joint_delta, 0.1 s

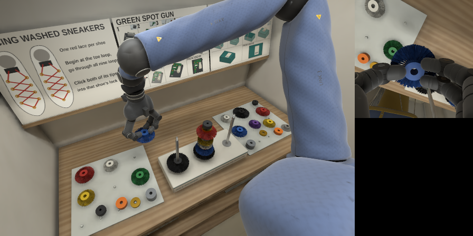R joints 142 21 -117 114 -65 41 -101, 621 -22 1022, 0 0 -100, 20 -98 0, 22, tips 0 -24 158, 15 20 160, -15 21 160. Torso joints 448. Base. Camera 152 131 1542, 61 -41 -68, -57 -82 -2

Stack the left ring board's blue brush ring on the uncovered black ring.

R534527513526479534496485t500506498i500494497m500494497 B500500500
